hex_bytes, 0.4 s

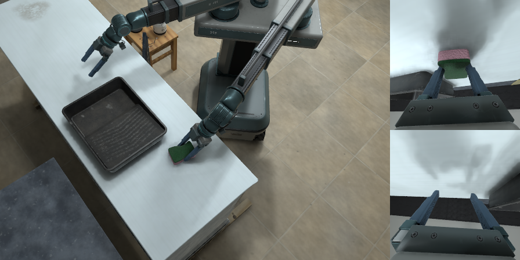R -399 1064 862, -66 67 -36, 48 0 -88, 80. L 18 1102 490, -52 82 -23, 42 1 -91, 51. Camera 1921, 5 88 47, 100 -6 0

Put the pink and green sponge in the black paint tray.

8007FF8008008008000006A57E68EF800800800633
